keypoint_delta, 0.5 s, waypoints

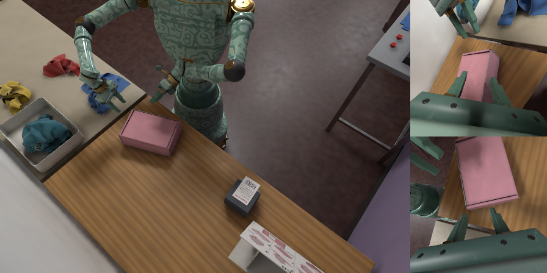R -415 1176 859, 45 88 -14, -29 0 -96, 49. L -251 1175 891, -68 58 -44, 20 73 66, 51. Base. Camera 1334, 0 86 50, 100 0 0

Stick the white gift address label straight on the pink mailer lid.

R500500500 L500500500 B506537450
